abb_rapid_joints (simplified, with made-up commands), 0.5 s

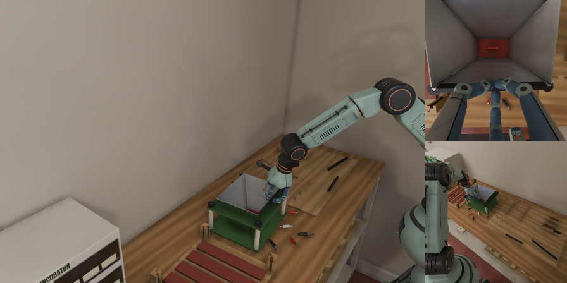R joints -36 39 86 -22 43 167, 522 326 981, 27 -5 -96, -42 -90 -7, 7, tips 0 -10 145, 7 2 146, -15 8 147. Torso joints 311. Base. Camera 61 1336 1739, 53 -72 -44, -80 -60 2
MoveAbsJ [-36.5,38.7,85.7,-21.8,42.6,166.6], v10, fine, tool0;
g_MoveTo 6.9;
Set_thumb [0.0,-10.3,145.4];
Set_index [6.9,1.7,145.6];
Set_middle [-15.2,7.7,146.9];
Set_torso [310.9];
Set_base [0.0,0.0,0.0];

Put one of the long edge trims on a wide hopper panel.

g_MoveTo 22.3;
Set_thumb [0.0,-18.0,146.5];
Set_index [16.9,10.0,146.5];
Set_middle [-15.8,8.8,146.0];
